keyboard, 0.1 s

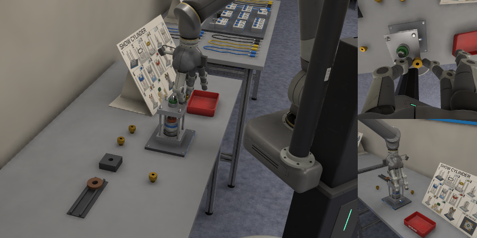R 58 649 1242, 0 100 0, 44 0 90, 22, tips 0 -23 176, 30 99 175, 0 22 178, -30 99 175. Base. Camera 824, 3 51 86, 100 -6 0

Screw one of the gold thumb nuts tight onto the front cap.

> z6 thumb 0 -2 0 middle 0 2 0
